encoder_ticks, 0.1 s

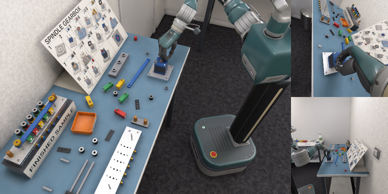R joints 129 68 -122 131 -99 55 -138, 451 -154 106, -1 2 -100, 91 42 0, 10, tips 16 34 124, 23 59 125, 6 59 125, -10 40 63, -21 39 56. Torso joints 602. Base. Camera 713 699 915, -11 -60 -79, -99 17 0
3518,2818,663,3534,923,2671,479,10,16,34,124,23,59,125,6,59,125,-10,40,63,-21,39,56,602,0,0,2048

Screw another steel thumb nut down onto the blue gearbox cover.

3485,2779,709,3563,829,2785,737,0,16,41,122,23,57,124,6,57,124,-10,41,60,-21,39,55,602,0,0,2048
